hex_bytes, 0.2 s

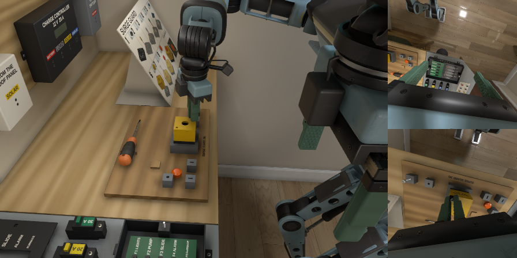R 9 470 658, 0 100 1, 40 1 -92, 8. L 142 226 209, 0 100 0, -1 0 -100, 110. Base. Camera 578, 1 62 79, 100 -2 0

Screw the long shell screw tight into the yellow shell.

8017FF8057FF7EED72FFF800800800800800800000800800800
